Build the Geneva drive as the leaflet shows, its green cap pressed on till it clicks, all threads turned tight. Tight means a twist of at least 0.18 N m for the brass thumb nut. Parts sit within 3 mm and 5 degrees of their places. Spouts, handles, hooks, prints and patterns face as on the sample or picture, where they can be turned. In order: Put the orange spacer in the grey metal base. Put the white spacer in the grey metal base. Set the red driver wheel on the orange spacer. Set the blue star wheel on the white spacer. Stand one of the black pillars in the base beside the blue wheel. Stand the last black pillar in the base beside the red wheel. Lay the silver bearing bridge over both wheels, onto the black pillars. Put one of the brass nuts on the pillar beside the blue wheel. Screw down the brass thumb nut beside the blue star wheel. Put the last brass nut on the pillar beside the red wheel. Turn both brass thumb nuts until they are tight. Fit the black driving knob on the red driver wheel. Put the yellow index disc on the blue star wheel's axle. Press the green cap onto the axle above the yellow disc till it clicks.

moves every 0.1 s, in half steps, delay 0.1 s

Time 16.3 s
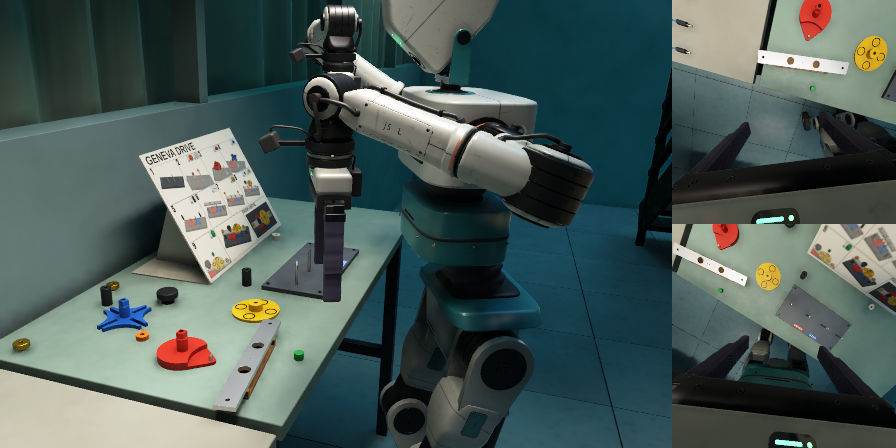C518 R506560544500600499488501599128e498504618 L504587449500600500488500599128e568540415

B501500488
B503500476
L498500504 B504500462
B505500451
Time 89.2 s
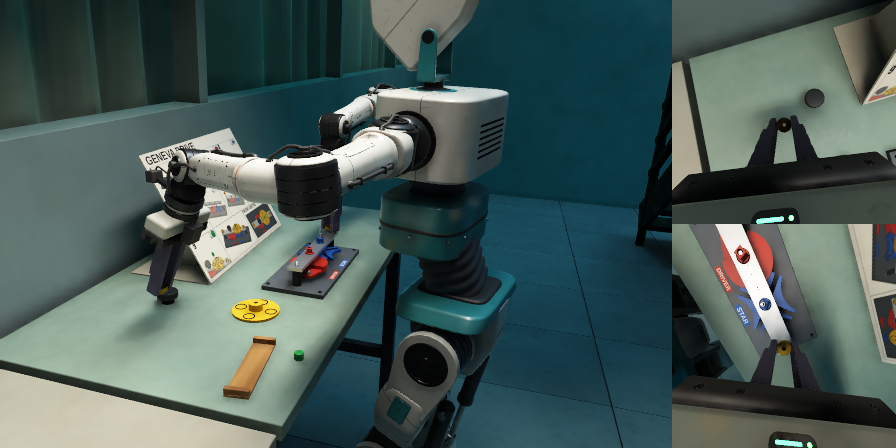C518 R504619603500600500434500575025e539542669 L426618505469594516547500588025e497548440

L605490575499580498500
L605488575501580497500
L607488574501580497500
L607488571502580499500
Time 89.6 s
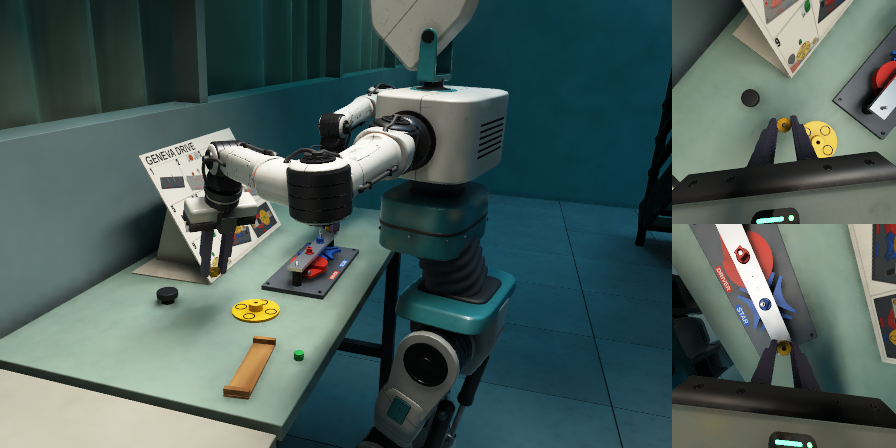C518 R504619603500600500434500575025e539542669 L449615522484594530589501545025e501549438

L607488571500580500500
L606490569499582498500
L603490564501584497500
L588492555502574499500
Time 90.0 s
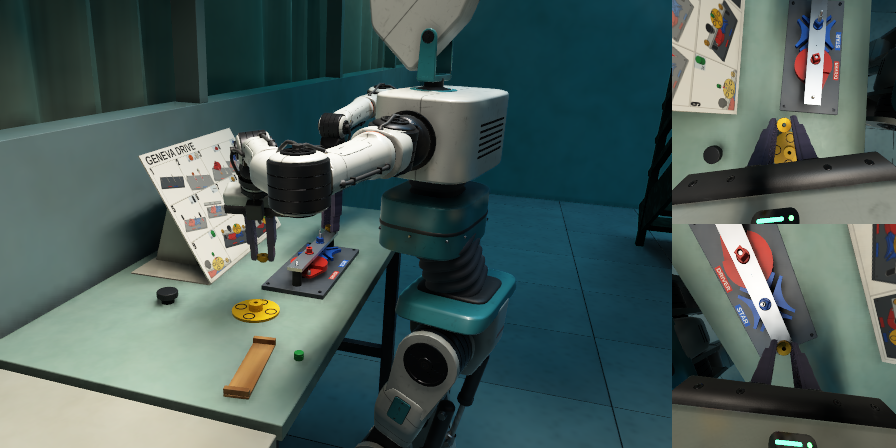C518 R504619603500600500434500575025e539542669 L475612539508594533597500476025e491547444

L571498541502560499500
L551508530502538499500
L531518521
L516514511
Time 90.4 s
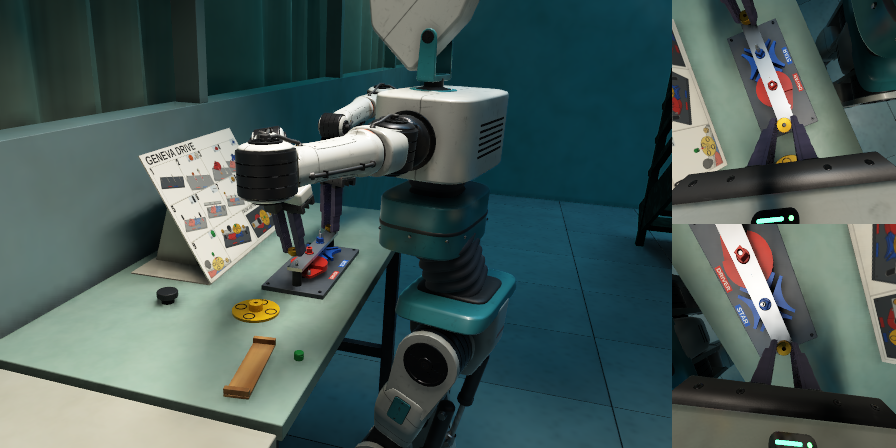C518 R504619603500600500434500575025e539542669 L486613545517594530586501448025e482546450

L507506503
hold
hold
L499502498
L497504499
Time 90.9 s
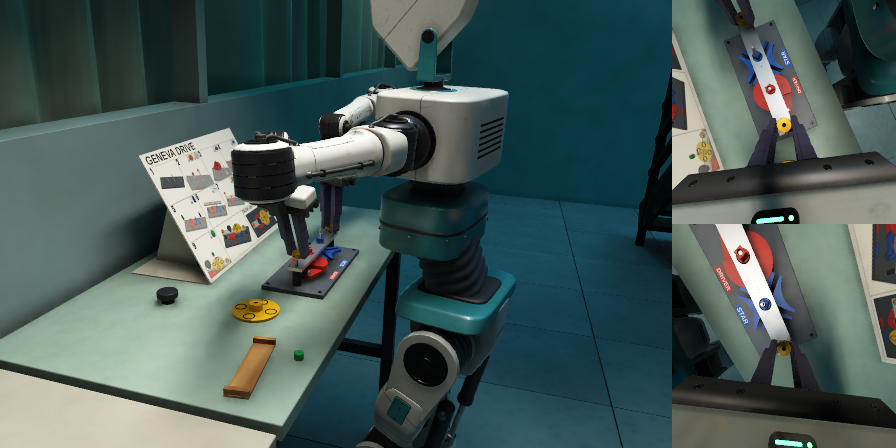C518 R504619603500600500434500575025e539542669 L488615546517594530586501449025e481546451

L497510499
L500516500
L502518499
L501522497
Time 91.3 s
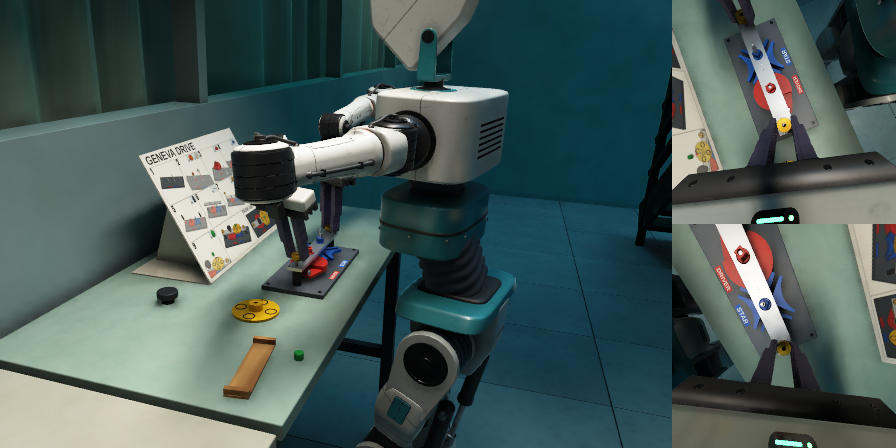C518 R504619603500600500434500575025e539542669 L488616546517594531586501449025e481546451

L501524497497500499500
hold
hold
L501514497
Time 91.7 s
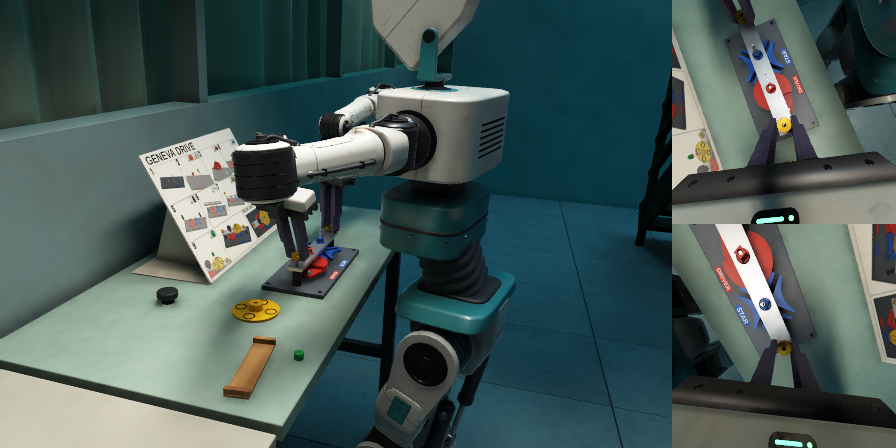C518 R504619603500600500434500575025e539542669 L488616546517594531586501449025e481546451

L500506496
hold
L500504496
hold
